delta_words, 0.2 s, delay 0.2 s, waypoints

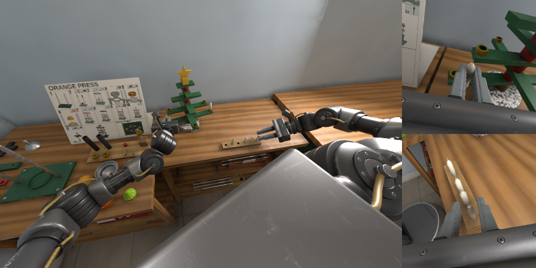R 302 528 437, -84 53 8, 9 0 100, 28. L -171 465 490, -16 31 94, 99 0 17, 11. Camera 591, 0 76 65, 100 0 0

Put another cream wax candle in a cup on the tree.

R down 20 tipaway 0 close 21 L left 26 down 3 away 23 tipaway 0 close 4
